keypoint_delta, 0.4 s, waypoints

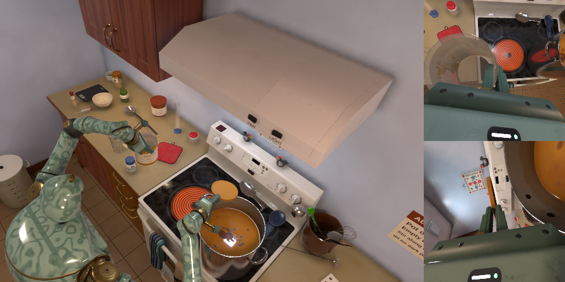R 90 1015 701, 54 26 80, -15 97 -22, 8. L -226 961 921, 48 83 29, 50 2 -87, 7. Base. Camera 1375, 5 69 72, 100 -7 0

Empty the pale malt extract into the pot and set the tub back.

R500500500499508498501492501 L500501500498498505505498494 B495609500
